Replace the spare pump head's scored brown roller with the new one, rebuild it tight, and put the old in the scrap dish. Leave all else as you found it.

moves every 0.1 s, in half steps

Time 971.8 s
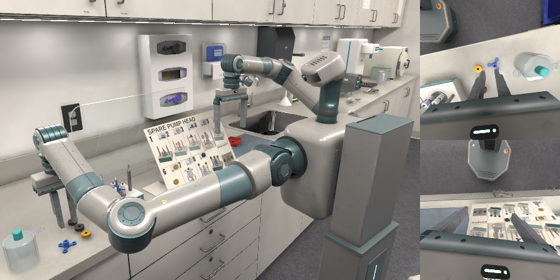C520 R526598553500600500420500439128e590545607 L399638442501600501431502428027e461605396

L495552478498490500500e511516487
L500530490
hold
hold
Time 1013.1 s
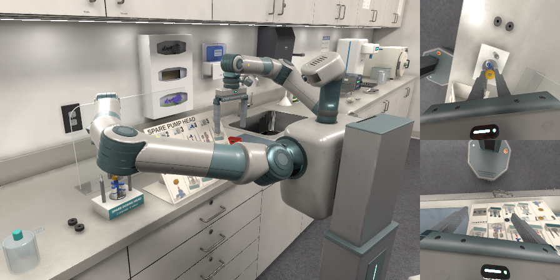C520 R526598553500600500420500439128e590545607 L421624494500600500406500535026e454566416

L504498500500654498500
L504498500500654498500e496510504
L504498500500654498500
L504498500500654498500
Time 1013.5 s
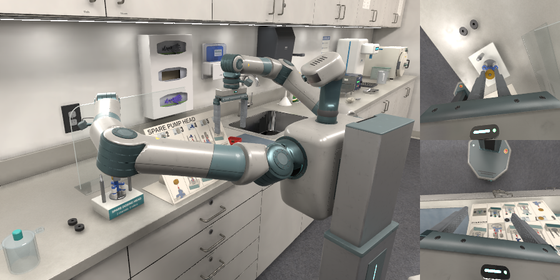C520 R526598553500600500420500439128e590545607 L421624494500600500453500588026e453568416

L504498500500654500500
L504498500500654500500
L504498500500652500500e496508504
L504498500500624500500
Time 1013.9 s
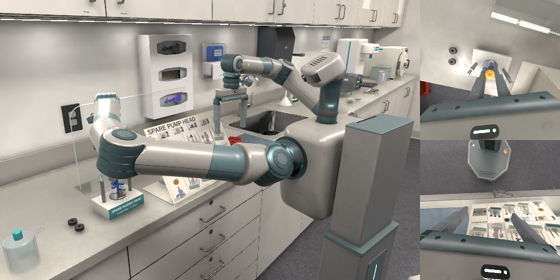C520 R526598553500600500420500439128e590545607 L421624494500600500543500590026e453568416

L504498500500580500500
hold
hold
hold
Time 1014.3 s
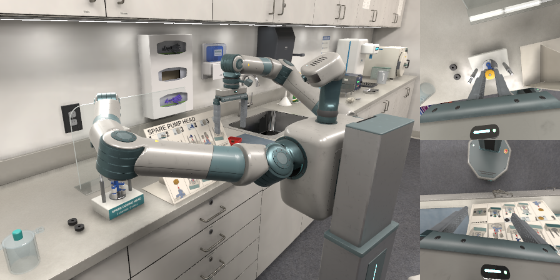C520 R526598553500600500420500439128e590545607 L421624494500600500571500570026e453569416

hold
L504498500500500500511
hold
hold
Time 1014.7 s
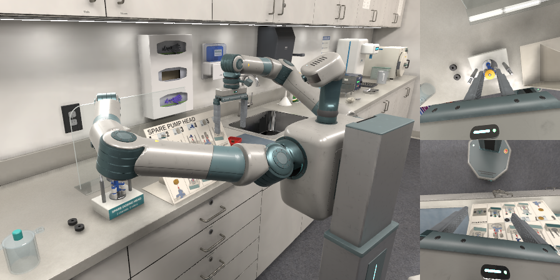C520 R526598553500600500420500439128e590545607 L421624494500600500572500570037e453569416

L502498500500472500500
L502498500500430500500
L502498500500390500500
L504496500500366500500e500496502
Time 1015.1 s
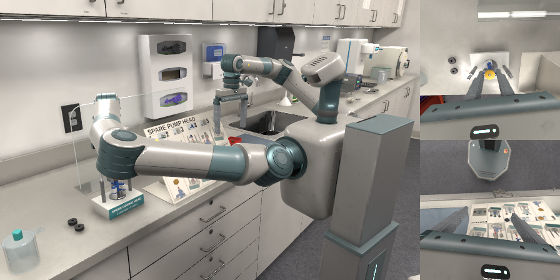C520 R526598553500600500420500439128e590545607 L421625495500600500550500587037e453568417

L504496500500358500500
L504496500500354500500
L502498498500354500500
L502498498498354500500e500494504
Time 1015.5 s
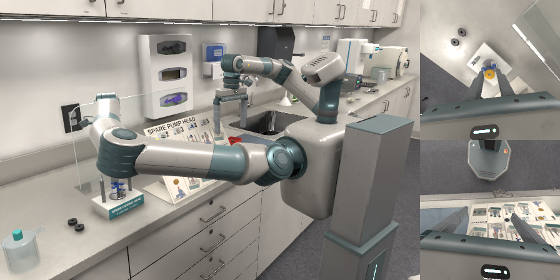C520 R526598553500600500420500439128e590545607 L421625495500600500475500597037e453568416

L504496500498354500500
L504498500498354500500
L504498500500354500500
L504498500500354502500e500494504
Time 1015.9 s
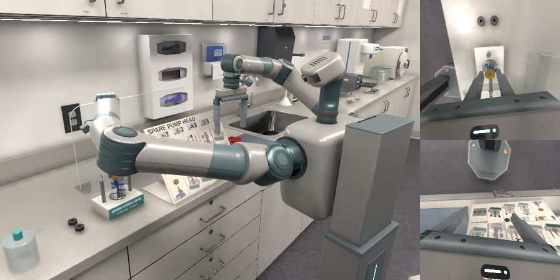C520 R526598553500600500420500439128e590545607 L421625495500600500413500550037e454566417

L502496500500352502500
L502496498500352500500
L502496500500352500500
L504496500500354500500e500490506
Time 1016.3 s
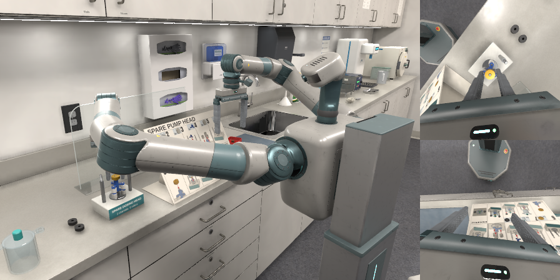C520 R526598553500600500420500439128e590545607 L421624495500600500404500473037e454565416

L504498500500354500500
L504498500500354500500
L502498498500354500500
L502496498500354500500e500490506
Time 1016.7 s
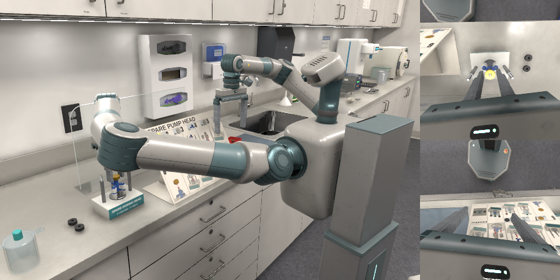C520 R526598553500600500420500439128e590545607 L421625495500600500443500418037e454564416

L504496500500354500500
L504498500500354500500
L504498500500354500500
L504496500500354500500e502490504
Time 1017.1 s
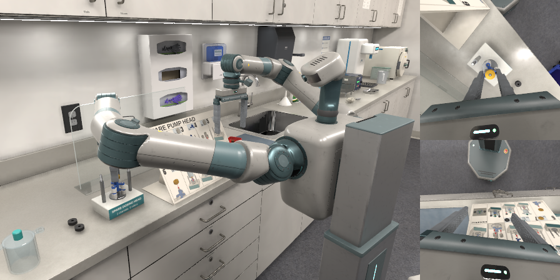C520 R526598553500600500420500439128e590545607 L421625495500600500528500404037e455562417

L502496500500380500500
L502498498500422500500
hold
L504498500500488500485
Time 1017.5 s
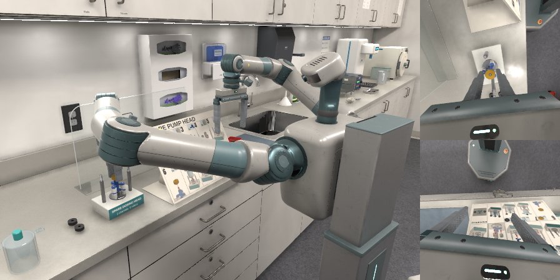C520 R526598553500600500420500439128e590545607 L421625494500600500572500431037e455561417

hold
L504496500
hold
hold
L504496500500528500493
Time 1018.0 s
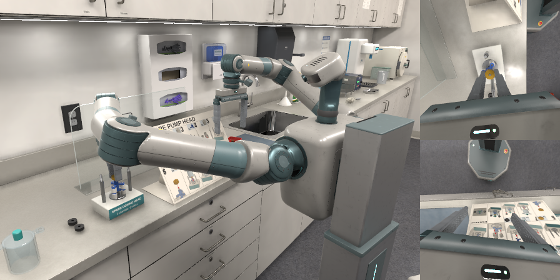C520 R526598553500600500420500439128e590545607 L421625494500600500573500432026e455561417

L504496500500570500504
L504496500500608500500
L504496500500632500500
L504496500502640500500e494514502
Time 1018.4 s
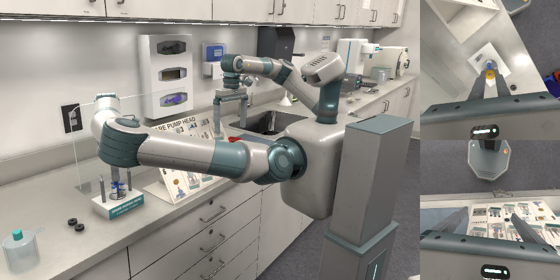C520 R526598553500600500420500439128e590545607 L421625494500600500527500404026e455561417

L504496500502644500500
L504496500502644500500
L504496500502646500500
L504498500500646500500e494514504
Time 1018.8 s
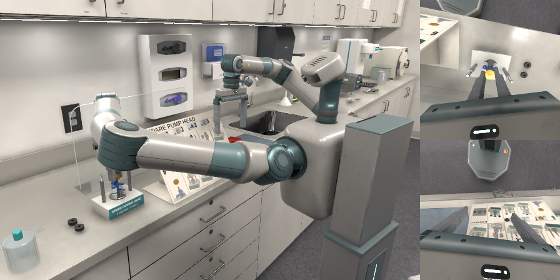C520 R526598553500600500420500439128e590545607 L421625494500600500451500413026e455563416

L504498500500646500500
L504498500500644500500
L504498500500644500500
L504498500500644500500
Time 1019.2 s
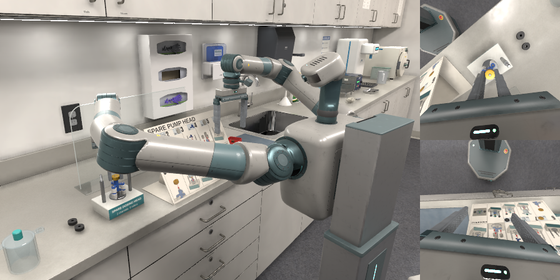C520 R526598553500600500420500439128e590545607 L421625494500600500404500473026e454565416

L504498500500646498500e496510502
L504498500500646498500
L504498500500646498500
L504498500500632498500
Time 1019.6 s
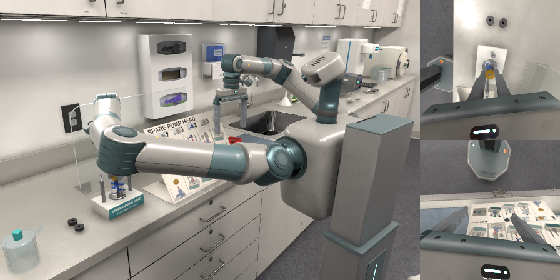C520 R526598553500600500420500439128e590545607 L421625494500600500409500541026e454566416

L504498500500612498500
L504498500500594500500
L504498500500584500500e496508504
L504498500500580500500
